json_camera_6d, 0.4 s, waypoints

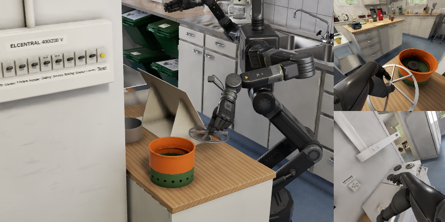R 38 -592 2900, -62 57 -54, -77 -29 57, 96, tips 15 -12 123, 21 106 124, 4 106 125, -13 107 122, -28 104 102. L 174 77 2044, -53 81 25, -12 -37 92, 4, tips 14 -36 125, 15 -66 126, 6 -45 66, -10 -42 59, -22 -41 53. Base. Camera 1782, 1 -93 -37
{"right": {"position": [0.038, -0.592, 2.900], "rotation": [-0.170, -0.772, -0.613, -0.766, -0.288, 0.574], "gripper": 0.096, "thumb": [0.015, -0.012, 0.123], "index": [0.021, 0.106, 0.124], "middle": [0.004, 0.106, 0.125], "ring": [-0.013, 0.107, 0.122], "little": [-0.028, 0.104, 0.102]}, "left": {"position": [0.174, 0.077, 2.044], "rotation": [-0.842, -0.453, -0.294, -0.124, -0.368, 0.922], "gripper": 0.004, "thumb": [0.014, -0.036, 0.125], "index": [0.015, -0.066, 0.126], "middle": [0.006, -0.045, 0.066], "ring": [-0.010, -0.042, 0.059], "little": [-0.022, -0.041, 0.053]}, "base": [0.000, 0.000, 0.000]}

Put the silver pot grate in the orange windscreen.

{"right": {"position": [0.037, -0.592, 2.899], "rotation": [-0.171, -0.772, -0.613, -0.767, -0.287, 0.575], "gripper": 0.096, "thumb": [0.015, -0.012, 0.123], "index": [0.021, 0.106, 0.124], "middle": [0.004, 0.106, 0.125], "ring": [-0.013, 0.107, 0.122], "little": [-0.028, 0.104, 0.102]}, "left": {"position": [0.098, 0.069, 1.984], "rotation": [-0.844, -0.392, -0.366, -0.221, -0.367, 0.903], "gripper": 0.000, "thumb": [0.016, -0.053, 0.119], "index": [0.018, -0.048, 0.121], "middle": [0.006, -0.045, 0.064], "ring": [-0.011, -0.043, 0.057], "little": [-0.022, -0.041, 0.051]}, "base": [0.000, 0.000, 0.000]}
